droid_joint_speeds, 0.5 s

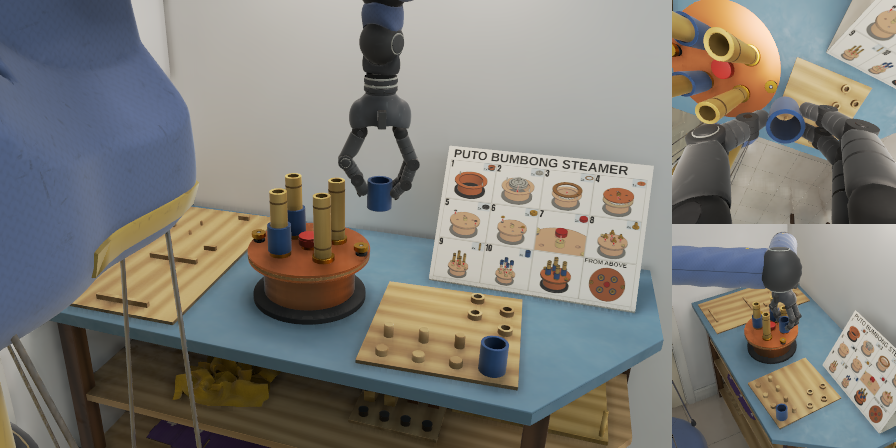R joints 97 38 -115 112 -70 -3 -133, 688 -188 265, 0 -1 -100, 44 -90 1, 38, tips 0 -31 176, 15 29 178, -15 30 178. Torso joints 911. Base. Camera -396 -613 696, 83 39 -40, 43 -90 0

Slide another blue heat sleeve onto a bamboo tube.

[0.10, -0.27, 0.06, -0.06, -0.04, 0.15, -0.06, 0.85, 0.000, 0.000, 0.000, 0.000, 0.000, 0.000, 0.000, 0.000, 0.000, -0.015, 0.000, 0.000, 0.000]
